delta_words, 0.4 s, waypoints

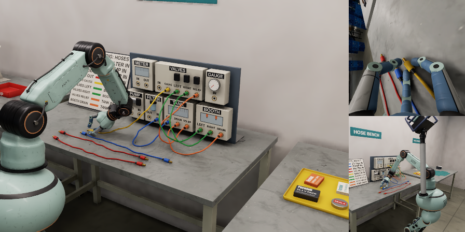R -407 729 1767, -72 61 33, 55 79 -27, 24, tips 0 -21 146, 18 9 146, -18 9 146. Base. Camera 748, 0 35 94, 100 -1 0

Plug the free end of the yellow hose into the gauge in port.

R left 2 down 3 away 1 tipaway 0 open 3t500501500i500504501m499503501 B500500500
